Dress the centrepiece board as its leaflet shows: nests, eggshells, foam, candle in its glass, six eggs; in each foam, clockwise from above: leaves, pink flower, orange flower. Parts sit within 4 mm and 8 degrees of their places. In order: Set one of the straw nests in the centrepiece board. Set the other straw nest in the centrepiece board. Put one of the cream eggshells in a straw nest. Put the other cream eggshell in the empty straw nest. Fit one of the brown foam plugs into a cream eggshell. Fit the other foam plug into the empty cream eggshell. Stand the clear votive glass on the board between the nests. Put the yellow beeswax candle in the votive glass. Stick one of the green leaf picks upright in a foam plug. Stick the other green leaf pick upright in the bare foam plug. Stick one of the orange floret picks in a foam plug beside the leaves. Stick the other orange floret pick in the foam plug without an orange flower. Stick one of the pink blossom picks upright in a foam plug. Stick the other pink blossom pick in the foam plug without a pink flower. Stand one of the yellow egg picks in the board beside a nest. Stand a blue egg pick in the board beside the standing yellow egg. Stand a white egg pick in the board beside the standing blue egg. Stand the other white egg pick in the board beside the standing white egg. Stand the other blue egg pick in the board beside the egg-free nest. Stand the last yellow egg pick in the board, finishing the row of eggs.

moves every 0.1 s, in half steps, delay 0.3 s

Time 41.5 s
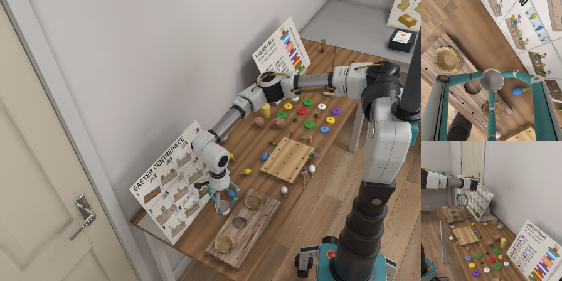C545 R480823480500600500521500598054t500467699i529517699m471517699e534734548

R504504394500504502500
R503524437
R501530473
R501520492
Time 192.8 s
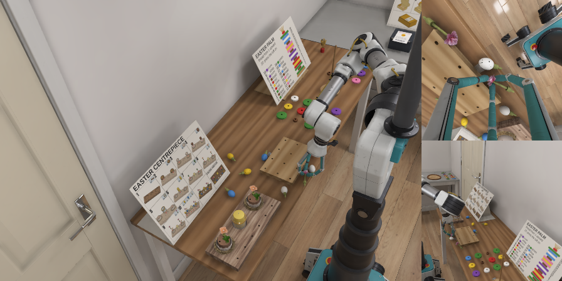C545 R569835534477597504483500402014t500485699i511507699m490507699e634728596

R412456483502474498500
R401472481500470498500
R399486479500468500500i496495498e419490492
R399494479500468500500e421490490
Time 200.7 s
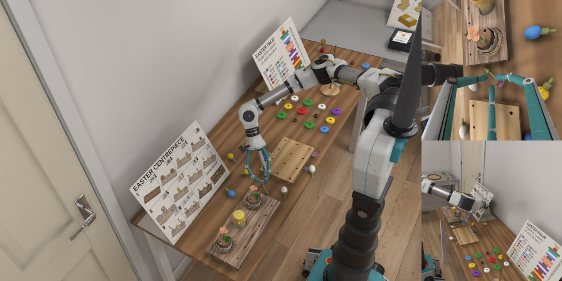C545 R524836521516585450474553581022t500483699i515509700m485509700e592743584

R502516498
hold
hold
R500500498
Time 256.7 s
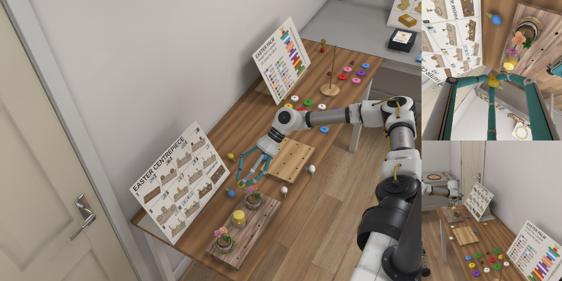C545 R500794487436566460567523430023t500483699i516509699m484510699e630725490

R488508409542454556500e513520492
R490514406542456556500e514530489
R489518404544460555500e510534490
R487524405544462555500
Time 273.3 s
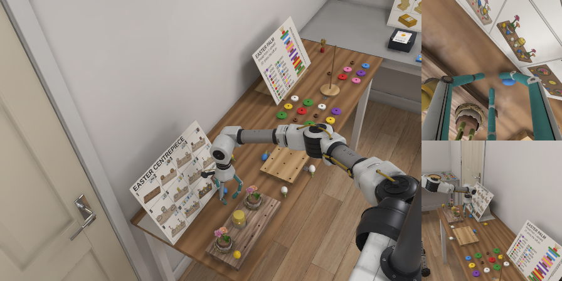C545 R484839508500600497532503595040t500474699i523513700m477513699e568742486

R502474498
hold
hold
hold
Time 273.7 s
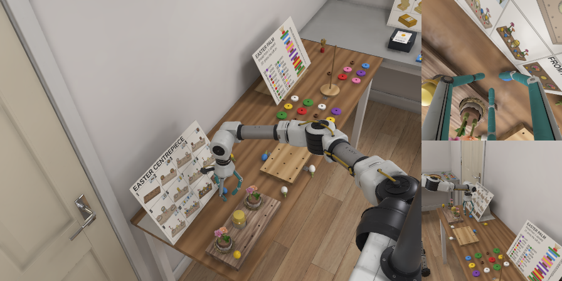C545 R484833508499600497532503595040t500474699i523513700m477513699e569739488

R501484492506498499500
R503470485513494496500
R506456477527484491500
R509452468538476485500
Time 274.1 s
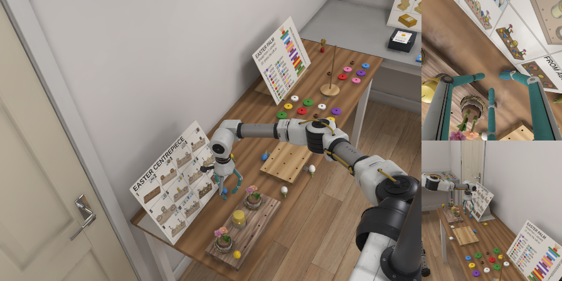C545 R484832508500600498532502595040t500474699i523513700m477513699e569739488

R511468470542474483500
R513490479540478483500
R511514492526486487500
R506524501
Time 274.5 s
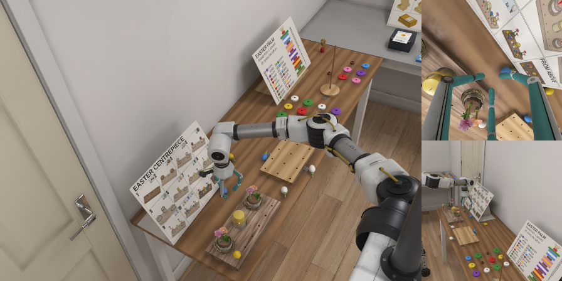C545 R486825505506598518519481596039t500474699i523513700m477513699e569733489

R505520503
hold
hold
hold
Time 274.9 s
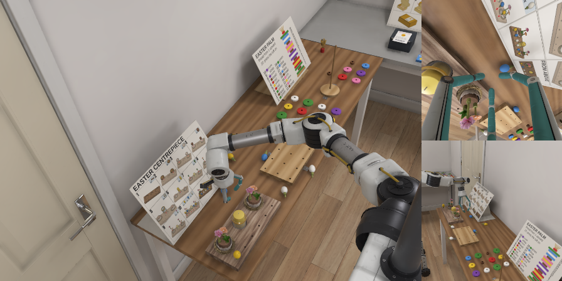C545 R487828505510595530512469594039t500474699i523513700m477513699e566733488

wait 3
R501490506500490500500
R501482516498478500500
R501474526498460500500
R501470530496444501500
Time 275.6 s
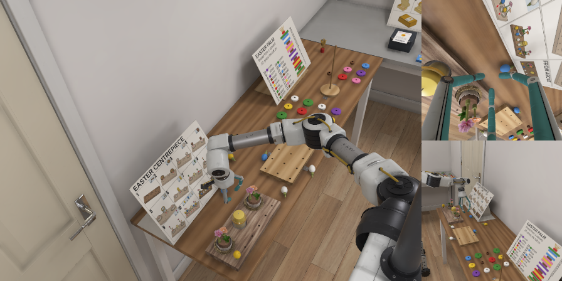C545 R488828506509595529511470595039t500474699i523513700m477513699e567733488

R500470535498430500500
R499472539500426500500
R498490537502430502500
R498512533504442501500
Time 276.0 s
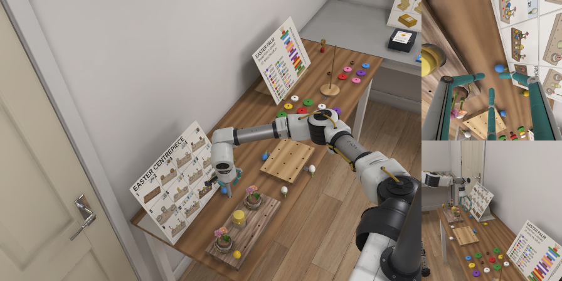C545 R487824511500596529481471594039t500474699i523513700m477513699e573730491

R498528521504462499500
R496530513502482500500
R497520505
R498508500
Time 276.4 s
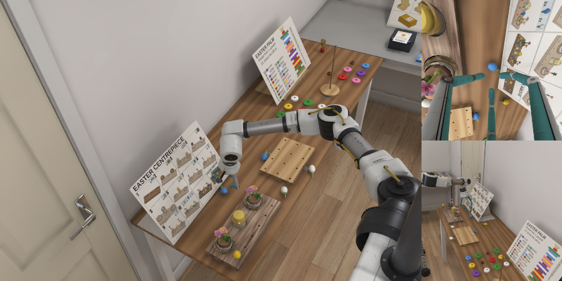C545 R486825518489595529447470579039t500474699i523513700m477513699e580730493

hold
hold
hold
hold
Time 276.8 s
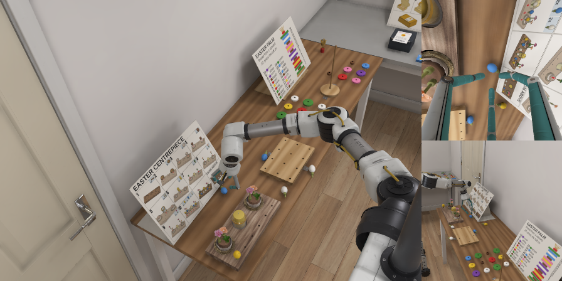C545 R485828519488595528447470579039t500474699i523513700m477513699e579731492

hold
R494512489
R487528482
R482540481
R483540487
R489536494
R494532501
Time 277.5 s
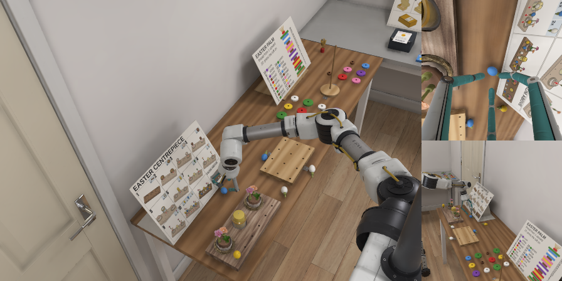C545 R483832517488595528447470579039t500474699i523513700m477513699e576733491

R496524503
R498516502
R500508500
hold
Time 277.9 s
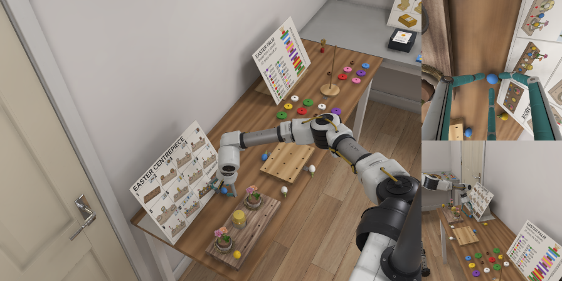C545 R481839517488595528447470579039t500474699i523513700m477513699e573737490

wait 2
Rt500502500i498499500m502499500
Rt500504500i496497500m504498500
Rt500504500i496497500
Rt500504500i496498500m504498500
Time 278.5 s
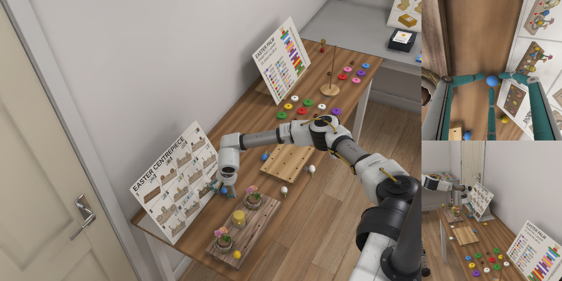C545 R481840517488595528447470579039t500475699i522513700m478513699e573737489

Rt500504500i496498500m504498500
Rt500504500i496498500
Rt500504500i496498500m504498500
Rt500501499i497499499m502499499
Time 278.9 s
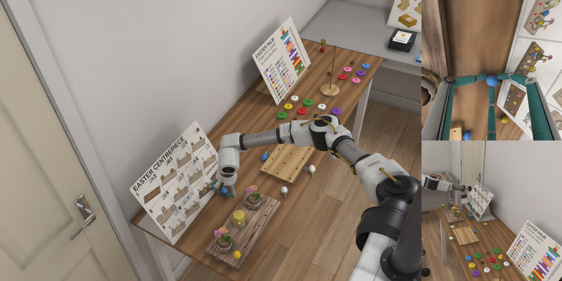C545 R481840517488595528447470579028t500480699i517510699m482510699e573737489

Rt500505498i492496497m507496497
Rt500508497i489494495m510494496
R502496498i490494496
R502488498t500507498
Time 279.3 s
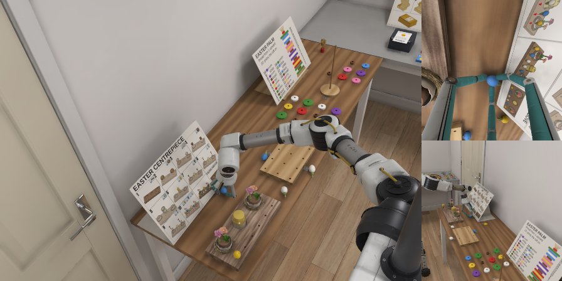C545 R481840517488595528447470579025t500481699i516509700m483510699e573737489

R502478498m510495497
R500468498
R500464498
R500466498
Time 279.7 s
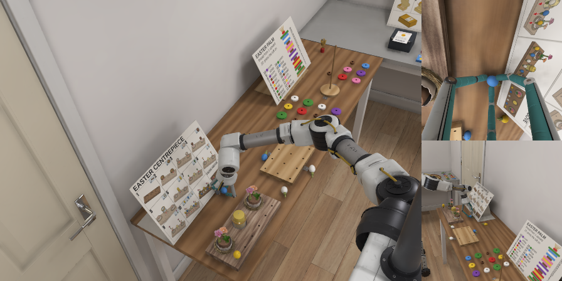C545 R481839517488595528447470579023t500482698i515509699m484509699e573737490

R499472496
R501482496
hold
hold
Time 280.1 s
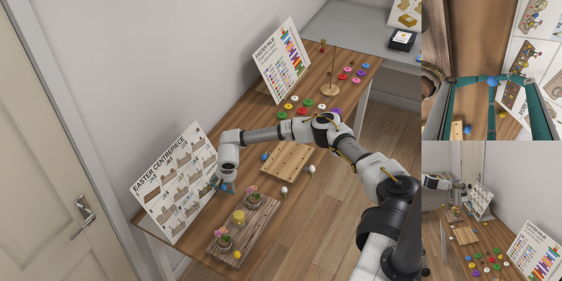C545 R481833517488595528447470579023t500482698i515509699m484509699e574734490

hold
R501478496498500500500
R503456491496500501500
R505424481486504502500
R510404466476506502500
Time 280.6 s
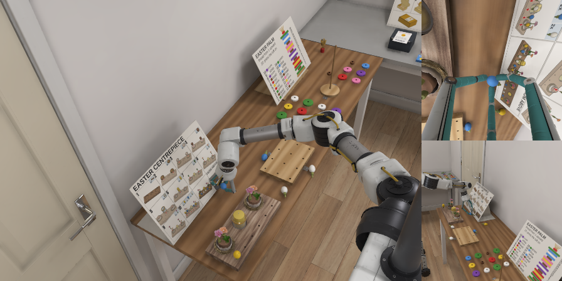C545 R481832517488595528447470579023t500482698i515509699m484509699e575734491

R515398449464510500500i491494497m511496497
R520404431453514500500
R524424417445516500500
R528446406441516498500e527502503
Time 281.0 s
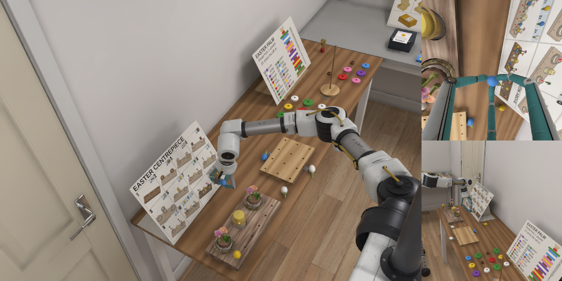C545 R482819513488597519449477583023t500482698i515509699m484509699e579729493

R529470399438516497500
R531484397438518495500
R530496395438518493500
R530502395437516491500
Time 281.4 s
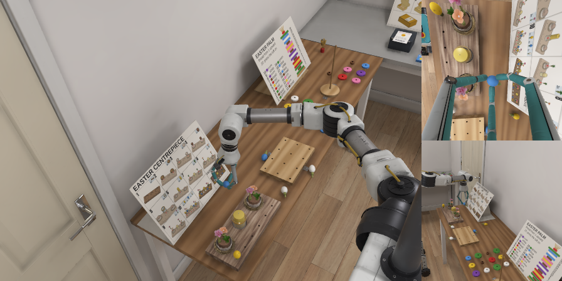C545 R487807496488599488457506590023t500482698i516508699m485509699e584728494

R530508393439516490500
R532516391441514488500
R531530389445512487500
R530546395449510489500
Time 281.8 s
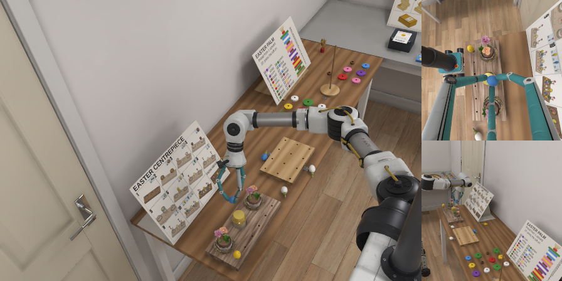C545 R493806473489585449469546583023t500482698i516508699m485509699e588735493

R522568417458508491500i489495496m509495497
R516582442466506494500
R509578468479504496500
R503562485
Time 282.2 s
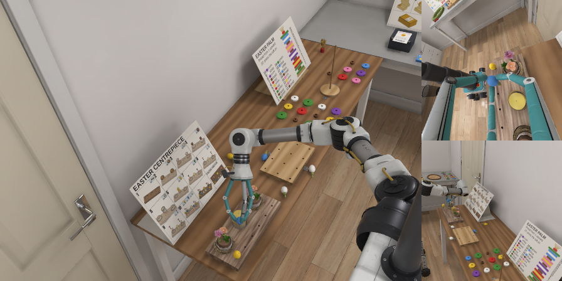C545 R498812453491566425479572566023t500482698i516508699m485509699e591746489

R501534494
R502514498
hold
hold
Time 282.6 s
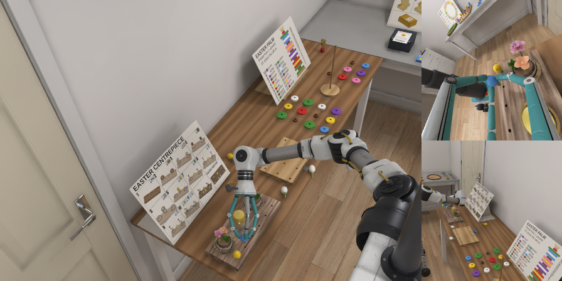C545 R499824449490559420482578559023t500482698i515509699m484509699e589754486

hold
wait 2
R500504498499500496500
R498510498499500492500
R499514496
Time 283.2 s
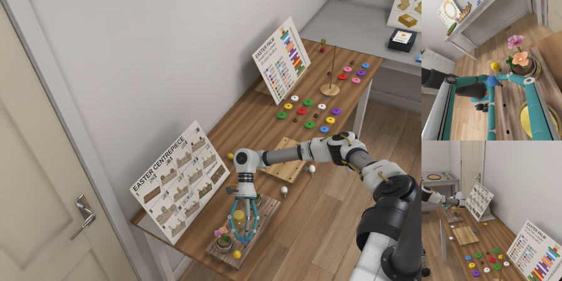C545 R499825449490559420482578560023t500482698i515509699m484509699e589754486

R501512496499500496500
R501512496
R501510496
R499510496
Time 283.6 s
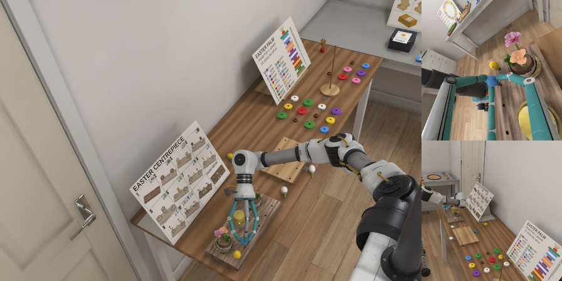C545 R499827449493558419484579559023t500482698i515509699m484509699e587755485

R500510498
R502508498
R502506498
hold
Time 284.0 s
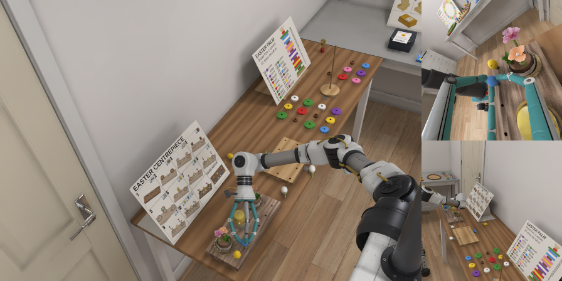C545 R499829449493558419484579559023t500482698i515509699m484509699e586757484

hold
hold
Rt500503500i495497499m505498499
Rt500501500i500500501m500500501
Rt500499500i501501500m499501500
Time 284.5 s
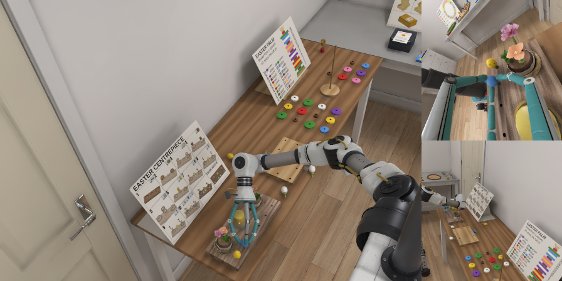C545 R499830449493558419484579559023t500482698i515509699m484509699e586757484

Rt500499500i501501500m499501500
Rt500498499i502501499m498501499
Rt500497500i502502500m498501500
Rt500492500i507505500m493504500
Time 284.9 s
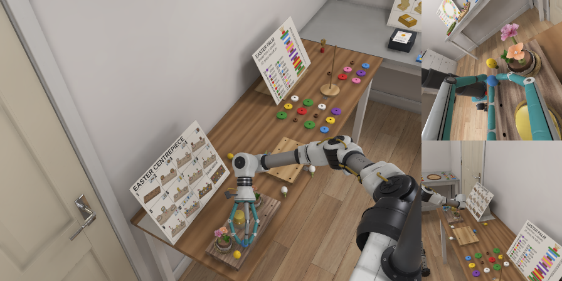C545 R499830449493558419484579559027t500480699i517509699m483510699e586757484

hold
hold
Ri502501500
R500494502m499501500
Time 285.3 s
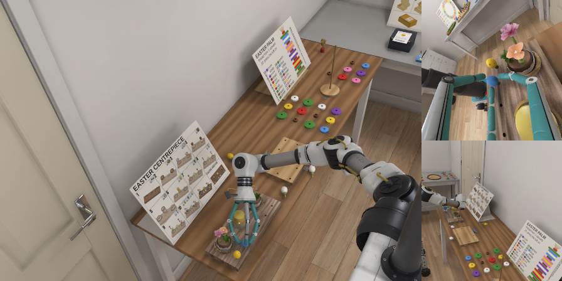C545 R499830449493558419484579559041t500473699i523513699m477513699e586757484

R502488512e497490505
R502478522
R503470530
R503466528
R504468524
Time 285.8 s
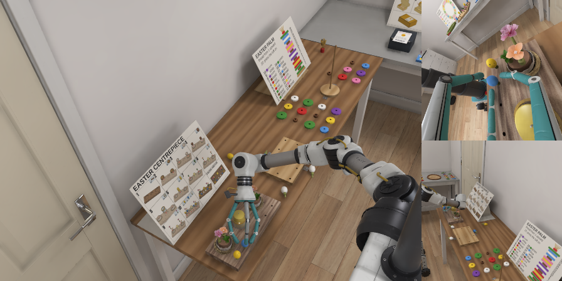C545 R499829451493558419485579559044t500472699i525514699m475514699e585755485

R502476514
hold
R500492500
hold
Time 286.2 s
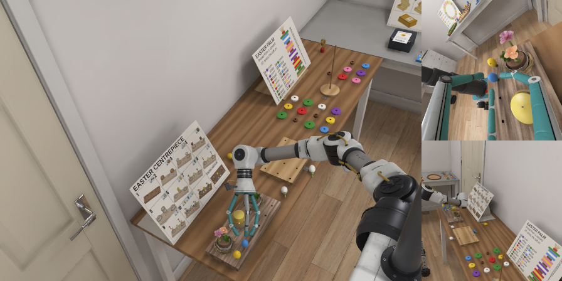C545 R500824456493558419484579559045t500472699i525514699m475514699e586753486

hold
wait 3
R502480500t500499500
R506458501504502497500t500503500i494496499m505497499
R514428512508506488500t500501500i498499500m501499500
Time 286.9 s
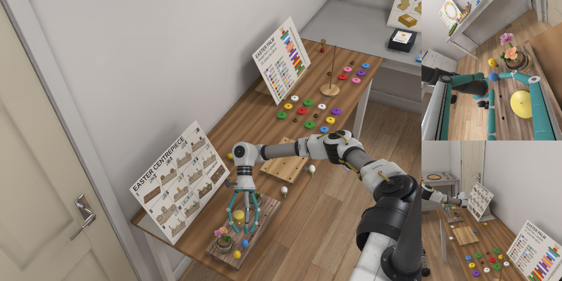C545 R500823456493558419484579559045t500472699i525514699m475514699e586753486

R524408522515512479500i498499500m502499500
R538400540521518470500t500505499i494496498m507496499
R550406552528522465500t500500501i499499500m501500500
R562426564533528460500t500504500i494497499m505497499
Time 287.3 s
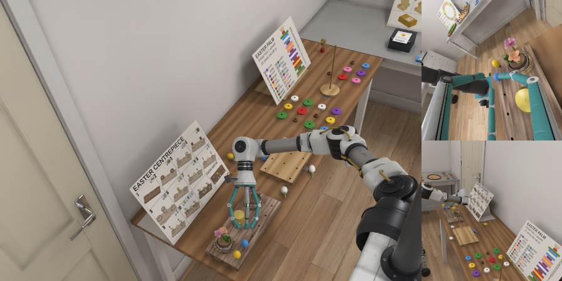C545 R502811460494564423494577564040t500473699i522513699m477513699e590746489

R567448571535532457500t500499501i504503501m497502501
R570466575537536457500i503502501e543438513
R568478577539538459500
R568486575542540460500t500499500
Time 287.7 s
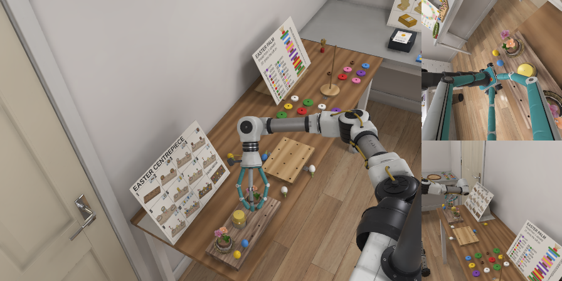C545 R512800471498577436519563575031t500476699i518510698m481511698e599733494

R568494573542542464500
R570502573545544466500
R568510573545544470500
R567524571546544474500
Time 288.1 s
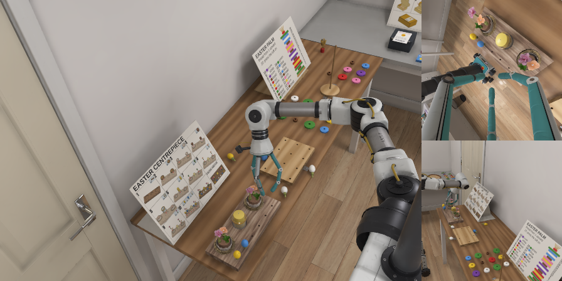C545 R525799486505590457551535579037t500475699i521513699m479512699e607725495

R563542568544544476500
R557568557543542480500
R545588547542538484500
R536598532534532488500
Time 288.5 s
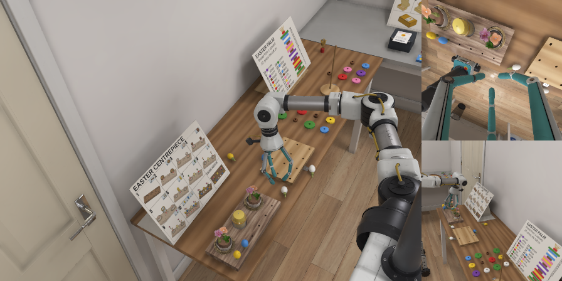C545 R537804502513597480575503566037t500475699i521513699m479512699e614721494

R528596521527524491500
R520580511517516495500
R514560502
R508532499
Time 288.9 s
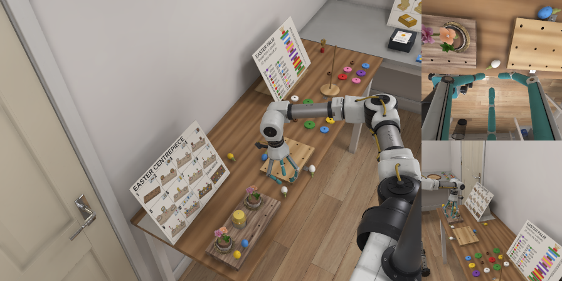C545 R545820510519598498587484547037t500475699i521513699m479512699e615724494

R504512497502500502500e500498500
hold
hold
hold
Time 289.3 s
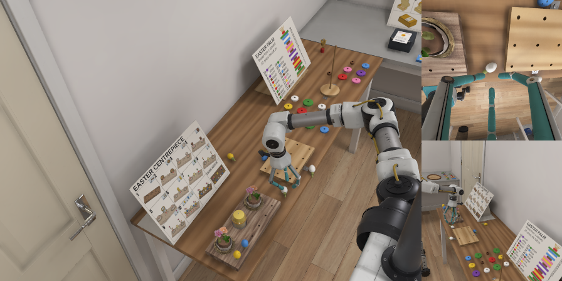C545 R547829511520598502588481543037t500475699i521513699m479512699e614726493

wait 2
R492510503500496500500
R484526511500494500500
R482538513500492498500
R486542513500494498500
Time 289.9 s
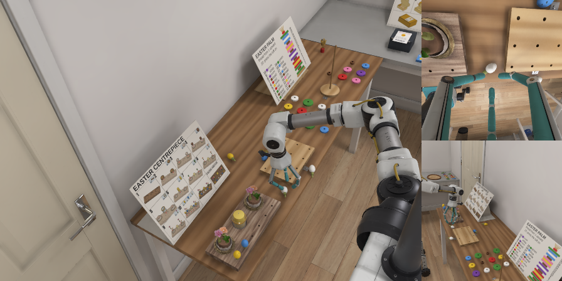C545 R546829511520598502588481544037t500475699i521513699m479512699e614726494

R495538507502496500500
R500532502
R506524499
R504516497
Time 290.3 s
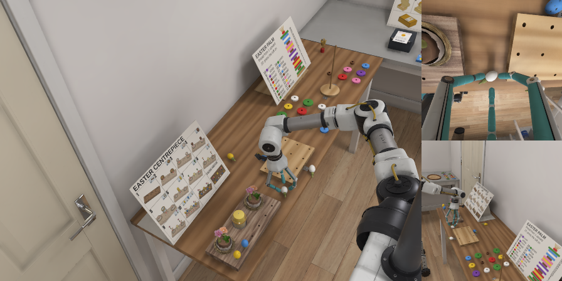C545 R544837514521598502586481547037t500475699i521512699m479512699e609729494

R502508498
hold
R502498498
hold
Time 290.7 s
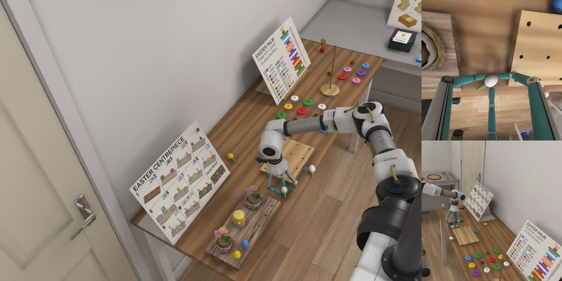C545 R544841514520598503586481547037t500475699i521513699m479512699e608731494

hold
Rt500504500i496497500m504498500
hold
Rt500505500i496497500m504498500
Rt500504500i496498500m504498500
Rt500505500i495498500m504498500
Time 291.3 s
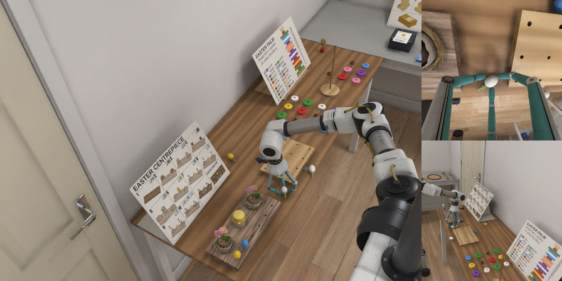C545 R544841514520598503586481547031t500478699i519510699m481511699e608731494

Rt500501499i497499499m502499499
Rt500505498i493496497m507495497
Rt500506498i491494497m509494497
R501488496i492495497m508495497
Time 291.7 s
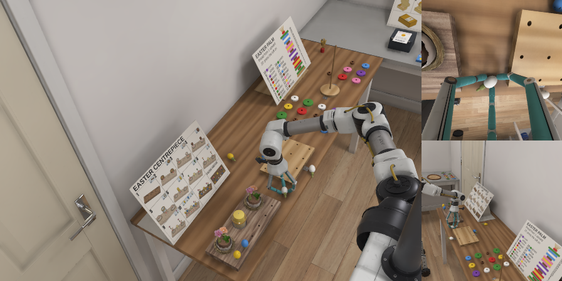C545 R544841514520598503586481547027t500480699i517510700m483511700e608731494

R499474496
R496454499500506502500
R492440503501520504500
R481434507503538506500
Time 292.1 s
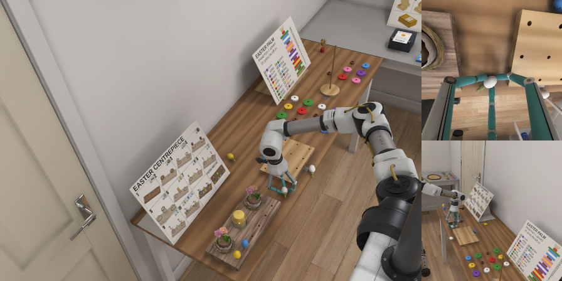C545 R544838514520598503586481547026t500480699i516509699m483510699e609730494

R471438509503554508500
R460450513503564508500
R452464517503568508500
R450478517503572508500
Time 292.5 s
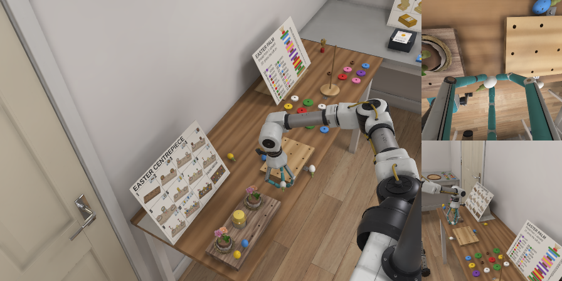C545 R540828516517599500596484525026t500480699i516509699m483510699e610727494

R450486517503574508500
R452490517501574508500
R454494516501574506500e467508500
R454496516499574506500e465508500
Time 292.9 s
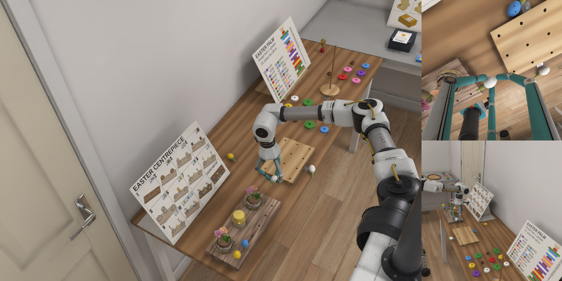C545 R531824519511599495597488480026t500480699i516509699m483510699e605728494

R452498517499574504500e463510498
R454500516497574505500e461514499
R454502516496574503500e459516497
R454506516494574501500e453516496
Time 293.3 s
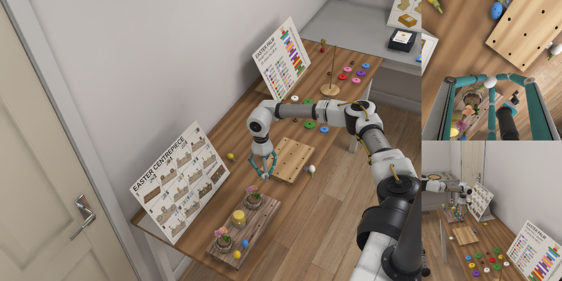C545 R523824522505599491582490443026t500480699i516509699m483510699e599729494

R452512517494572501500
R454522516494572501500
R458534516492570499500
R468546512492566499500m507494498
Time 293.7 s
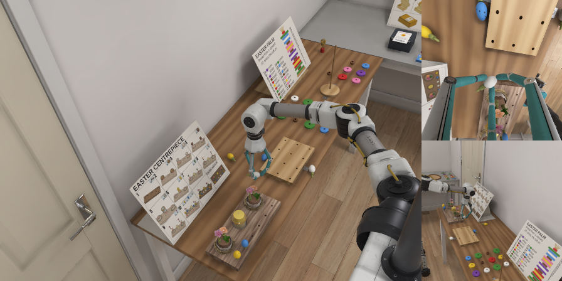C545 R513826525499599486544488411026t500480699i516509699m483510699e592731494

R475554506492556499500
R486554502493542497500
R494546501498524498500
R500532498500512500500
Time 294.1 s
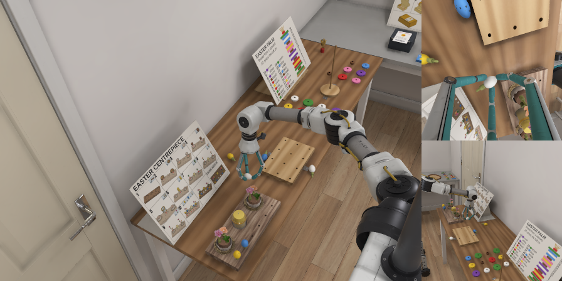C545 R507835528493598482506482402026t500480699i516509699m483509699e584737492

R501516496
hold
hold
hold
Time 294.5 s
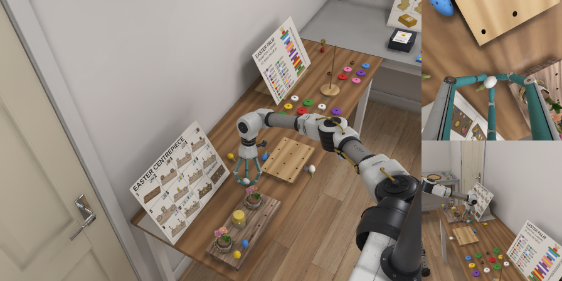C545 R506841528492598481498481402026t500480699i516509699m483509699e581741490

hold
hold
Ri494495498m508495497
hold
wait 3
